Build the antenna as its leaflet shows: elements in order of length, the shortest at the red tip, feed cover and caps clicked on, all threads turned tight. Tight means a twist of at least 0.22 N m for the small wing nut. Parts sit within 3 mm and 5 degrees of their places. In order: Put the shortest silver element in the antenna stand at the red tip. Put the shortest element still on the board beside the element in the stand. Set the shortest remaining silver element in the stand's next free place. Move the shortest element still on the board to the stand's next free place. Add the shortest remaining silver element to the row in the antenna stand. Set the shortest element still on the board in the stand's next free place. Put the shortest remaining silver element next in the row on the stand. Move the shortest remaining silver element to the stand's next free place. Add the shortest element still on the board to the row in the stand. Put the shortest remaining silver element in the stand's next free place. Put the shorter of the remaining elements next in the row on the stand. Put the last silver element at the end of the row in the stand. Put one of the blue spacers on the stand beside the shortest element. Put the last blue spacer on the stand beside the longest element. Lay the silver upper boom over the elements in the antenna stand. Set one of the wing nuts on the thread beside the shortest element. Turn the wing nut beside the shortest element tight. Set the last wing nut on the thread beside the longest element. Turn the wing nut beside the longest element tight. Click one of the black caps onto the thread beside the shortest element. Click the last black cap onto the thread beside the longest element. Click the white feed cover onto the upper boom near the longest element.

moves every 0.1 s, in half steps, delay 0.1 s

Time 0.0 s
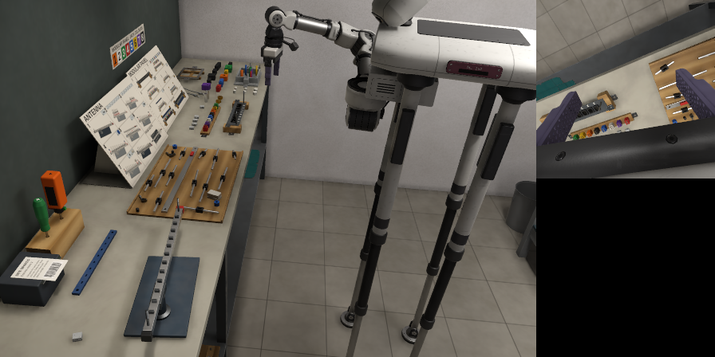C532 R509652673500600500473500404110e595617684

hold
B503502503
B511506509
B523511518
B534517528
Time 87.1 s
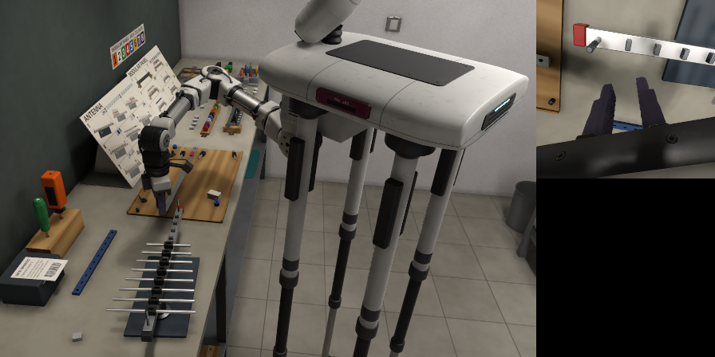C532 R428700524500600500541500409026e459632606

R465506585500462500500e542518552
R467506585500462500500e543516548
R467506585502462500500e540512541
R467508585502460500500e539512537
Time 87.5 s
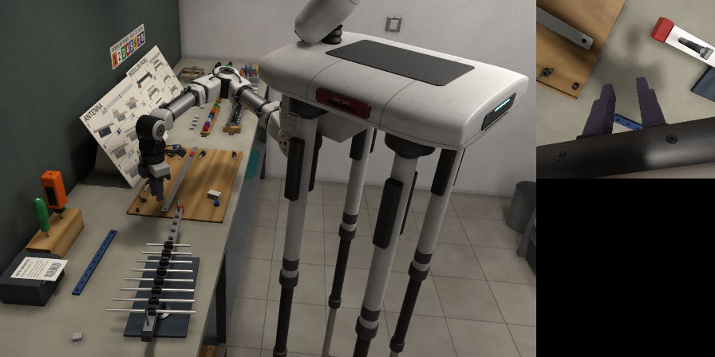C532 R422701542500600500564500423026e468635617

R465510585502460500500e536518534
R465512587500462500500e536518532
R467514585500462502500e533518528
R467516585502462502500e531518525
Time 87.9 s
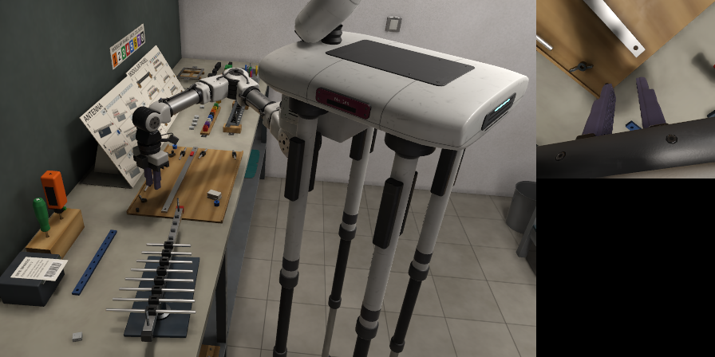C532 R415704560500600500583500444026e476639624

R468518583502460500500e526514520
R468520583502460500500e519516514
R468524583500462500500e519518514
R468526583500462500500e514522511
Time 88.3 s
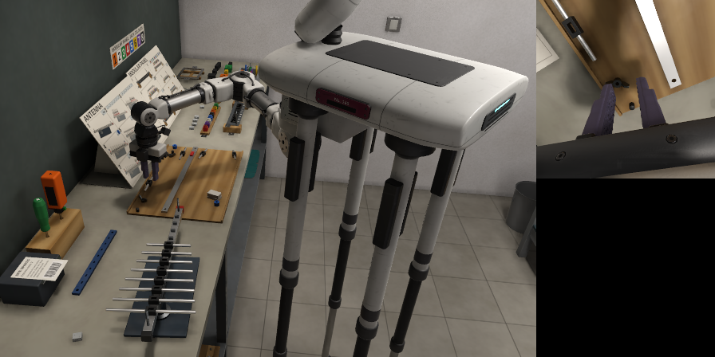C532 R408707577500600500595500469026e482642628

R468528583502466500500e510522508
R469532577502474502500e507518506
R476536562502484502500
R486538536
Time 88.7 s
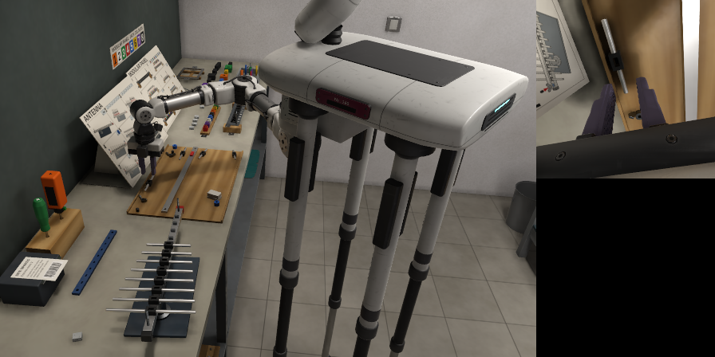C532 R402714594500600500600500490026e484647630

R495530513500498500500
hold
hold
hold
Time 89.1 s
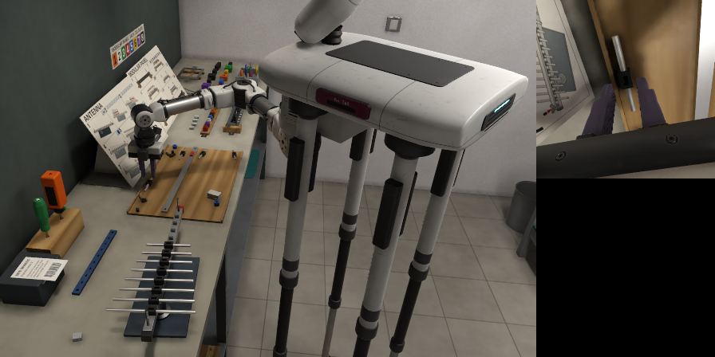C532 R401719597500600500600500492026e485650630

R498500500
R498504500
R500514500
R500526498500502500500
R500532498
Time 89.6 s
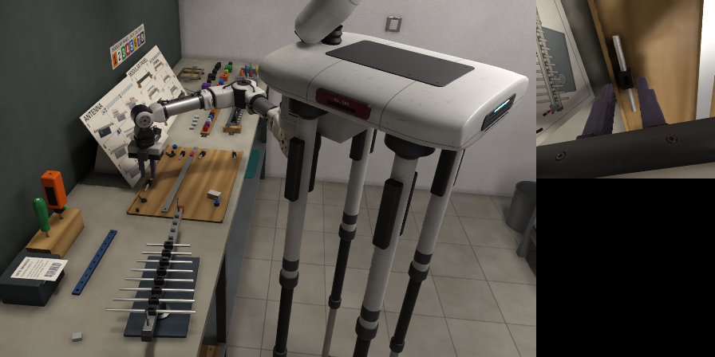C532 R401720597500600500600500492026e484651630

R498530500
R500520500
hold
hold
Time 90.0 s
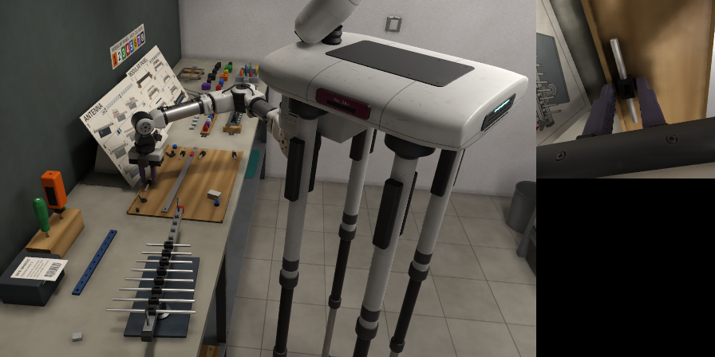C532 R401726597500600500600500491026e484654630

R500498500500500500474
hold
hold
hold
hold
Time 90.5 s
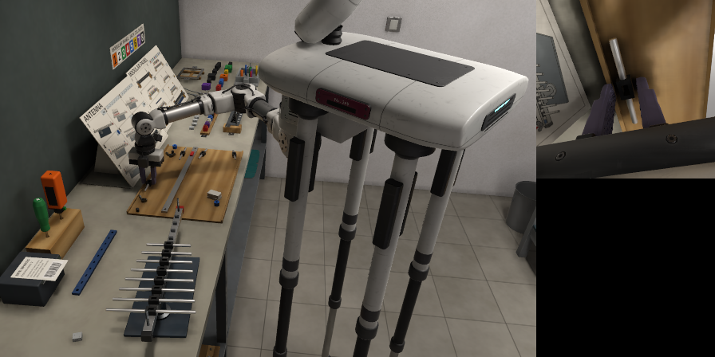C532 R401725597500600500600500491021e484654630

hold
hold
hold
R500484500
R499464494
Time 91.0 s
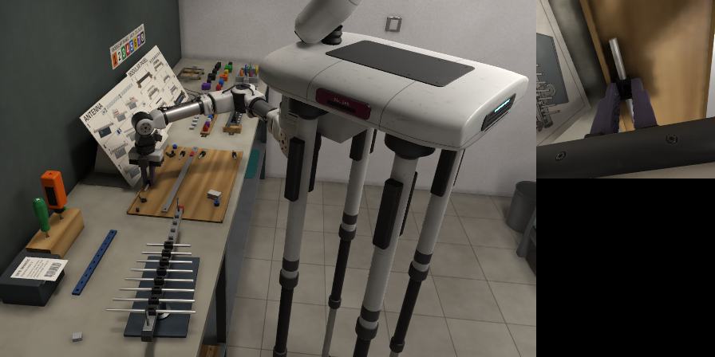C532 R401725597500600500600500491015e484654630

R501442476500504500500e491462494
R500432451500510500500
R500434434500520500500
R502446425500530500500
